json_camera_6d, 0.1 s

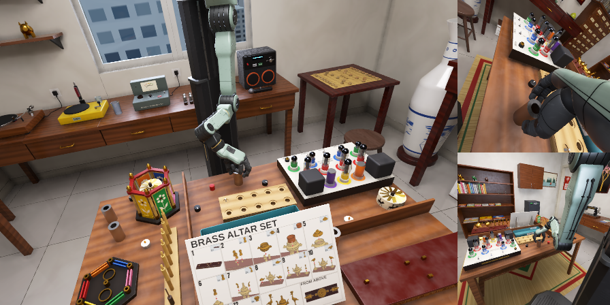R 43 95 1183, 11 82 56, 95 7 -29, 48, tips 19 22 149, 31 90 150, 8 90 149, -13 49 79. Base. Camera 818, -10 -82 -56
{"arm": {"position": [0.043, 0.095, 1.183], "rotation": [0.282, -0.568, 0.773, 0.953, 0.075, -0.293], "gripper": 0.048, "thumb": [0.019, 0.022, 0.149], "index": [0.031, 0.090, 0.150], "middle": [0.008, 0.090, 0.149], "ring": [-0.013, 0.049, 0.079]}, "base": [0.000, 0.000, 0.000]}

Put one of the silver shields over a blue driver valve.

{"arm": {"position": [0.043, 0.095, 1.183], "rotation": [0.282, -0.567, 0.774, 0.953, 0.075, -0.293], "gripper": 0.048, "thumb": [0.020, 0.024, 0.148], "index": [0.031, 0.088, 0.150], "middle": [0.008, 0.089, 0.150], "ring": [-0.013, 0.049, 0.079]}, "base": [0.000, 0.000, 0.000]}
